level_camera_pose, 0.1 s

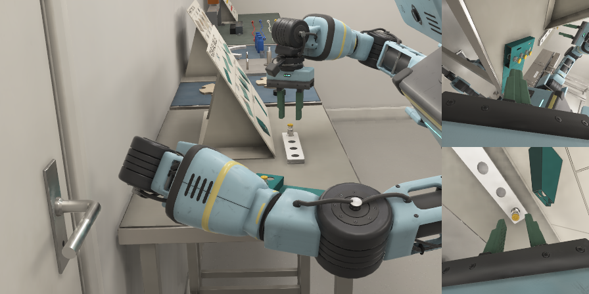R 159 432 1437, -1 100 0, -92 -1 40, 34. L -24 419 956, 47 52 71, 28 -86 43, 0. Base. Camera 1341, -1 34 94, 100 4 0
R540608609499600500408499540034 L494605489547552571528414543000 B500500500

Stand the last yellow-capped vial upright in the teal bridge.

R540608610499600500408499540034
